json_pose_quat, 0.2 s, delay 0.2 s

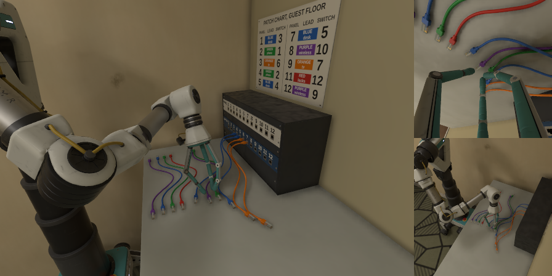R 527 -185 865, 12 -38 -92, 98 19 5, 16, tips 0 -29 199, 6 4 199, -6 3 200. Base. Camera 395 -685 1262, 22 89 -40, 96 -27 -6
{"arm": {"position": [0.527, -0.185, 0.865], "rotation": [0.173, 0.626, 0.752, -0.112], "gripper": 0.016, "thumb": [0.000, -0.029, 0.199], "index": [0.006, 0.004, 0.199], "middle": [-0.006, 0.003, 0.200]}, "base": [0.000, 0.000, 0.000]}

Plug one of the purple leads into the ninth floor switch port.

{"arm": {"position": [0.526, -0.179, 0.846], "rotation": [0.173, 0.626, 0.752, -0.110], "gripper": 0.015, "thumb": [0.000, -0.028, 0.199], "index": [0.005, 0.004, 0.199]}}
